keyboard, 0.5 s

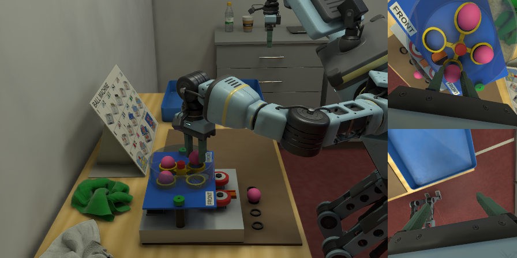R 324 438 1832, 0 100 0, 16 0 99, 110. L -11 565 1025, 0 100 0, -72 0 69, 38. Base. Camera 728, -1 42 91, 100 3 0

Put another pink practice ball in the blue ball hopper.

L> f7 w1 x1
